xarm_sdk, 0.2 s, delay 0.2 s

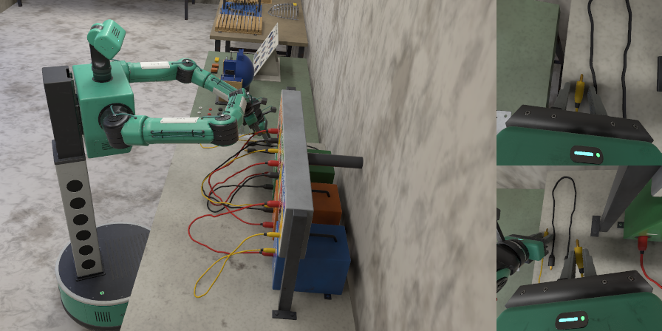R 699 -141 156, 50 -6 -86, -15 -99 -2, 14. L 814 -21 15, 44 -22 -87, -45 -89 0, 35. Base. Camera -99 -1843 1287, 33 75 -58, 93 -36 7
right.set_servo_cartesian([698.6, -141.2, 156.3, -178.3, -30.4, -9.6])
right.set_gripper_position(111)
left.set_servo_cartesian([814.4, -21.0, 15.4, 179.9, -29.8, -26.8])
left.set_gripper_position(273)
base.move(0.0, 0.0, 0.0)

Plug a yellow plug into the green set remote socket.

right.set_servo_cartesian([699.3, -141.2, 155.6, -178.3, -30.3, -9.6])
right.set_gripper_position(0)
left.set_servo_cartesian([813.9, -21.0, 11.2, 180.0, -29.8, -26.8])
left.set_gripper_position(2)
base.move(0.0, -0.2, 0.0)
